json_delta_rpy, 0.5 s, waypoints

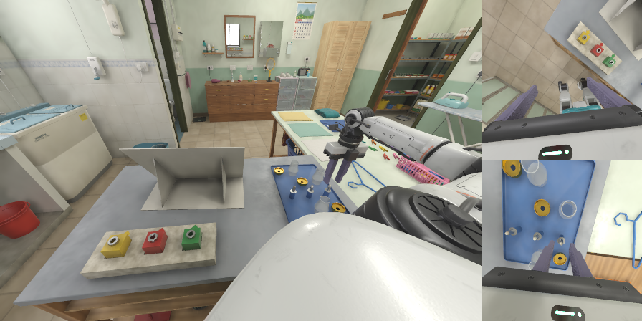R 140 -691 100, 0 0 -100, -72 -70 0, 39. L 426 112 392, 0 0 -100, 0 -100 0, 128. Base. Head -52 34. Camera 125 -69 535, 51 -65 -57, -78 -62 0

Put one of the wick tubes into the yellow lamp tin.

{"right": {"position": {"x": 0.2, "y": 2.3, "z": -39.2}, "rotation": {"roll": -0.1, "pitch": 0.0, "yaw": 0.0}}, "left": {"position": {"x": 0.0, "y": 0.0, "z": -0.1}}, "head": {"pan": 0.1, "tilt": 0.0}}
